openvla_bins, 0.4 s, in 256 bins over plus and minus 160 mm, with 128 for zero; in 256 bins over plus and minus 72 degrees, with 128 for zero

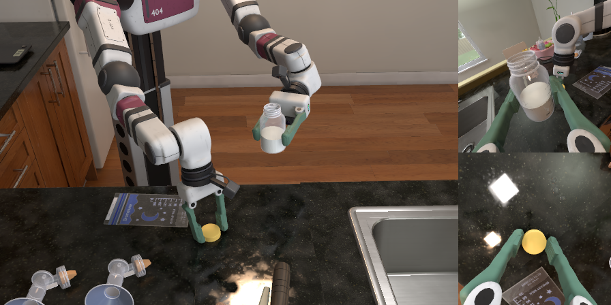R -40 160 946, 16 90 41, -80 36 -48, 41. L 91 -39 946, -43 66 -62, -89 -18 42, 49. Camera 1616, -1 -81 -59

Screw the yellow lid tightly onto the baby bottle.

114 116 148 144 121 137 90 128 128 128 128 128 128 111
